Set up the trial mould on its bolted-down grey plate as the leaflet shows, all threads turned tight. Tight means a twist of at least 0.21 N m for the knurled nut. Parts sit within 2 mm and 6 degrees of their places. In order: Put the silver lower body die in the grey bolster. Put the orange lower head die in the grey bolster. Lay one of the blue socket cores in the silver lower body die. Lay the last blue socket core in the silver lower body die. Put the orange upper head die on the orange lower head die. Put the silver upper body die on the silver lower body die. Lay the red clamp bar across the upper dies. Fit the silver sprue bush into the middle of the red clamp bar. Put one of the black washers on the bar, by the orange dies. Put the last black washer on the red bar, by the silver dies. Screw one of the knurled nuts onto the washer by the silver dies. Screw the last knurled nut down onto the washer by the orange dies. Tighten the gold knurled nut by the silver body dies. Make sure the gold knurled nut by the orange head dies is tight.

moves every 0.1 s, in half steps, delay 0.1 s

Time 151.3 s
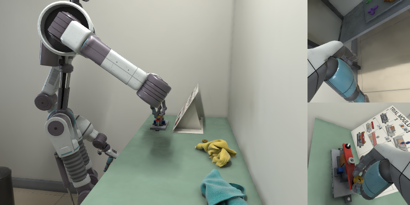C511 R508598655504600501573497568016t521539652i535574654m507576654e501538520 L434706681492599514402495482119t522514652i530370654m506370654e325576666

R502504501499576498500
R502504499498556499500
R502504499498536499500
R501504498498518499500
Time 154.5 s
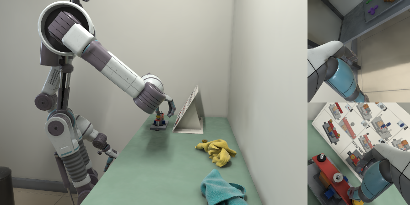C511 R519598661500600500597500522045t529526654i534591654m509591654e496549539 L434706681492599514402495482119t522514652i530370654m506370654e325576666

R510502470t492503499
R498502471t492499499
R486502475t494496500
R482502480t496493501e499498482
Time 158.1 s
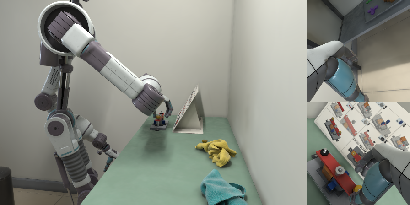C511 R515599660500600500597500523058t522513654i534591654m509591654e495551537 L434706681492599514402495482119t522514652i530370654m506370654e325576666

R532500503t502514499
R531500491t498513499e508488491
R523502480t495510499e507488481
R515502473t493505499e503492474
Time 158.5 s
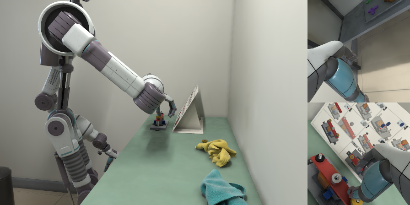C511 R520599660500600500597500522043t529528653i534591654m509591654e496549539 L434706681492599514402495482119t522514652i530370654m506370654e325576666

R503502470t492501500
R492500473t492497500
R483502478t494494501
R481502487t496491501
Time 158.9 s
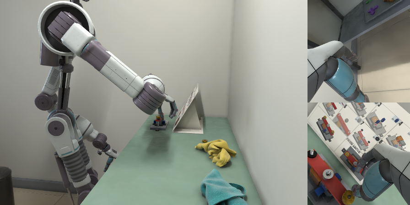C511 R521599655500600500597500522037t521534652i534591654m509591654e496549533 L434706681492599514402495482119t522514652i530370654m506370654e325576666

R488502493t498489501
Rt500488501
Rt502489501
Rt503491501
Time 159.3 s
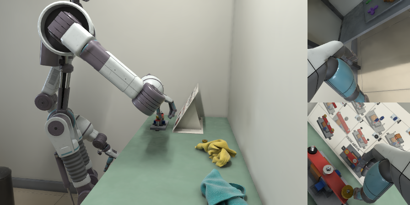C511 R519599653500600500597500523044t517527652i534591654m509591654e495549531 L434706681492599514402495482119t522514652i530370654m506370654e325576666

Rt505494501
hold
R493500504t506497501
R481500506t507497501
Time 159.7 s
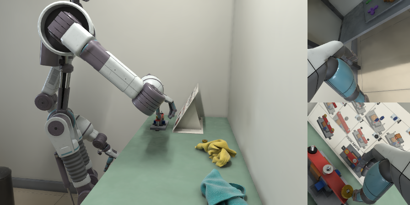C511 R519599653500600500597500523048t517522653i534591654m509591654e495549531 L434706681492599514402495482119t522514652i530370654m506370654e325576666

R474502510t508498501
R474502518
R481500527t510501501
R493498531t510504500e505500532
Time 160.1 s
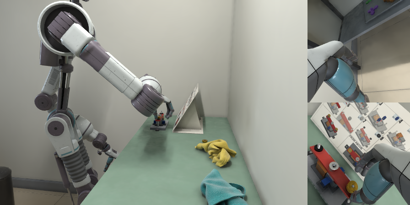C511 R514599655500600500597500523054t518517654i534591654m509591654e494551532 L434706681492599514402495482119t522514652i530370654m506370654e325576666

R505498532t508508500
R518500526t505510499
R524500516t501512499
R527500507t498511499
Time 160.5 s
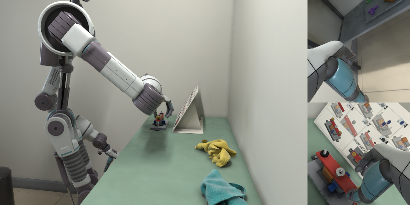C511 R516599661500600500597500523051t529519654i534591654m509591654e495551538 L434706681492599514402495482119t522514652i530370654m506370654e325576666

R528500496t495509499
R523500487t494505499
R519502480t492502499
R509502474t492499500
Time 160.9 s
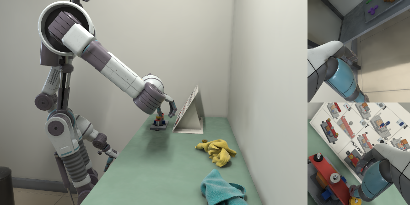C511 R521599660500600500597500522040t527531653i534591654m509591654e496550538 L434706681492599514402495482119t522514652i530370654m506370654e325576666

R498502473t493496500e500494473
R488500474t495494501
R484500474t496491501
R483504470t498490501
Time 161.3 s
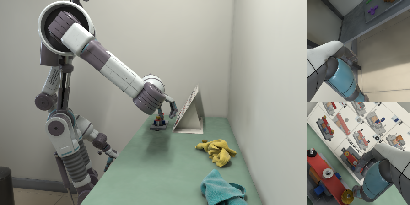C511 R521599654500600500597500522039t519532652i534591654m509591654e496549532 L434706681492599514402495482119t522514652i530370654m506370654e325576666

R479502473t500491501
R466500485t502497500
R458500506t503501500e495508510
R457500532e498510536
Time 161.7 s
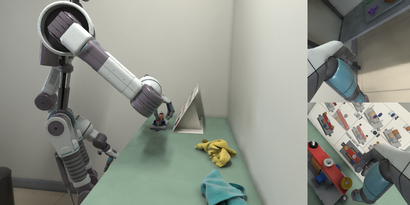C511 R514599650500600500597500523048t519523653i534591654m509591654e493550527 L434706681492599514402495482119t522514652i530370654m506370654e325576666

R467498537
R484500522t501501500
R497500505
hold
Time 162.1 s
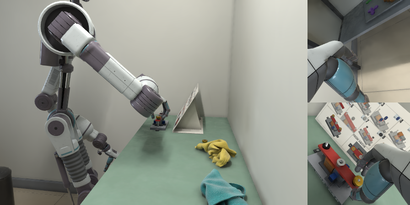C511 R509599655500600500597500522046t521524653i534591654m509591654e493552534 L434706681492599514402495482119t522514652i530370654m506370654e325576666

hold
R500486500t500497500i500504500m500504500
R499468498t500494500i500506500m500506500
R504452478500498500500
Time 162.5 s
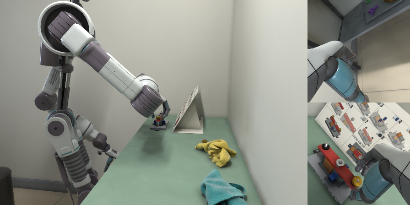C511 R509597655500600500597500523050t521523653i534593654m509593654e493552534 L434706681492599514402495482119t522514652i530370654m506370654e325576666

R507448452500496500500e517472453
R514464421500492500500e510466414
R521492396500488500500e495466380
R538506389500486500500e486460369
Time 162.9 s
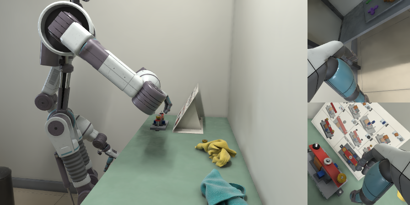C511 R511588643501600500596499527058t521519653i534597654m509597654e496547523 L434706681492599514402495482119t522514652i530370654m506370654e325576666

R552512395500484500500e481456374
R574514411500486500500e483452394
R586522426501486502500e487454416
R596524436500486500500e490458432
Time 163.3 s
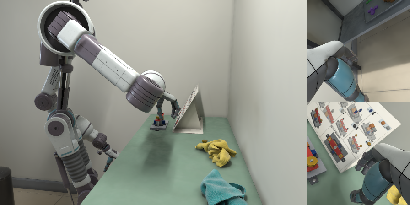C511 R524591621501600500593499538058t521519653i534597654m509597654e492537497 L434706681492599514402495482119t522514652i530370654m506370654e325576666

R598526437502486499500e490462445
R600524437502488499500e492462452
R600524437502488499500e495464462
R599524439502486499500e498468471
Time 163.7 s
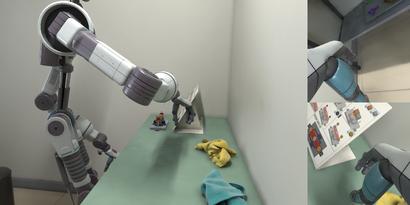C511 R545597607501600500588499547058t521519653i534597654m509597654e490528484 L434706681492599514402495482119t522514652i530370654m506370654e325576666

R599524439502486499500e499472477
R592526443501488498500e504476486
R581526449501490498500
R551528468
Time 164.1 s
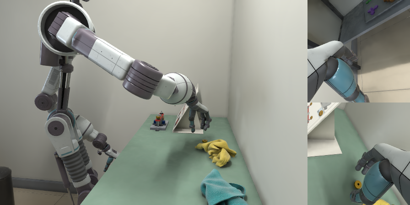C511 R566602594501600501583498556058t521519653i534597654m509597654e491522480 L434706681492599514402494482119t522514652i530370654m506370654e325576666

R523528485
R503522497500498500500
R502506499
hold
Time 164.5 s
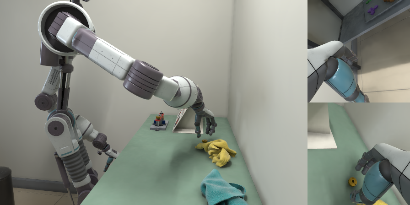C511 R571607591501600501582498558058t521519653i534597654m509597654e491522480 L434706681492599514402495482119t522514652i530370654m506370654e325576666

hold
R501510504t500503500i500499500m500498500
R506520507499502498500t500507500i500495500m500495500
R507536508t500510500i500492500m500492500
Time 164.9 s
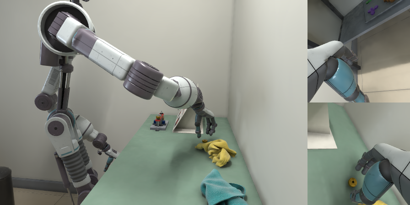C511 R571608591502600501582498558056t521520653i534596654m509596654e491522481 L434706681492599514402495482119t522514652i530370654m506370654e325576666

R506546507t500511500i500490500m500490500
R503540503t500510500i500489500m500489500
R502526501t500509500i500489500m500489500
R502512501t500509500i500489500m500489500
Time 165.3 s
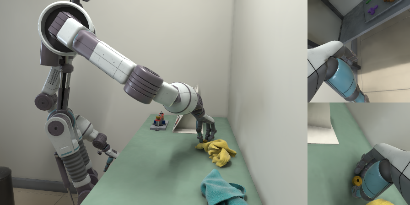C511 R573616593502600501582498557030t521533653i534584654m509583655e491527484 L434706681492599514402494482119t522514652i530370654m506370654e325576666

Rt500508500i499496500m500495500
Rt500499500i499500500m500499500
R499506498t502516495i498493498m500493497
Rt504533487i498483494m499484492
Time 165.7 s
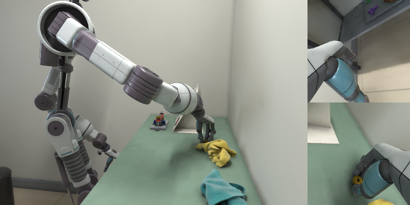C511 R573617593502600501582498557023t521535654i534579655m509578655e491527485 L434706681492599514402495482119t522514652i530370654m506370654e325576666

R500506500t506545479i497477491m499478489
hold
R500502500t505543480i496476491m498478490
R498488501
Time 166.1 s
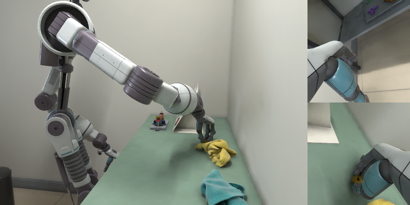C511 R573617593502600501582498557017t522539652i535578654m510576654e491527485 L434706681492599514402495482119t522514652i530370654m506370654e325576666

R498466501500498500500e505478488
R493432504500492500500t504536485i494478492m501483492e511458480
R481412512500480500500t503530489i495481493m501487494e511446476
R455426530501456502500t503531487i495480492m501486493e516444483
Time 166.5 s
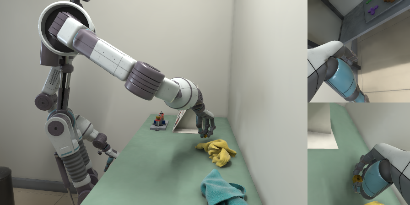C511 R572607593503600501579497561016t522540652i535578655m508574654e492523482 L434706681492599514402495482119t522514652i530370654m506370654e325576666

R434450543501434502500t502534486i495478492m500485493e521444494
R424466552501424502500e526450505
R426466553501424502500e532448517
R425468558501426502500e534462530
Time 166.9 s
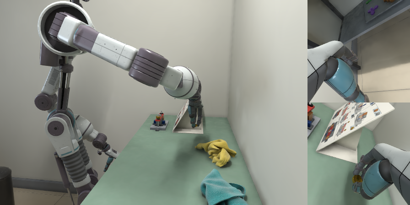C511 R557596603502600502542498591016t523540652i535578655m508574654e496511480 L434706681492599514402495482119t522514652i530370654m506370654e325576666

R423468571501428502500e534484544
R419474585501432504500e535504562
R427476599501446504500t502533487e539510576
R437482609501462502500e538512587
